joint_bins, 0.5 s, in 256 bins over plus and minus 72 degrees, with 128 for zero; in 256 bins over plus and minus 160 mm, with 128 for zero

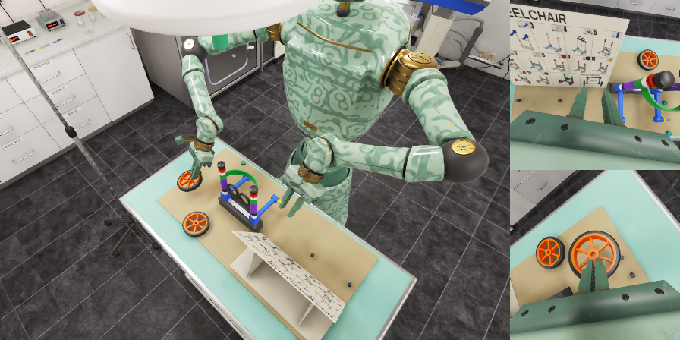R joints 82 42 -106 100 58 -68 -62, 562 -213 90, 51 -3 -86, -30 -94 -15, 3. L joints 104 47 -113 125 69 -74 -78, 499 172 209, 52 -9 -85, -17 -99 0, 27. Torso joints 300. Base. Camera 878 424 958, -44 -44 -78, -69 73 -2

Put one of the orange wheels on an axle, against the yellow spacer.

130 137 136 160 150 119 160 1 128 128 128 128 128 128 128 62 128 128 128 128
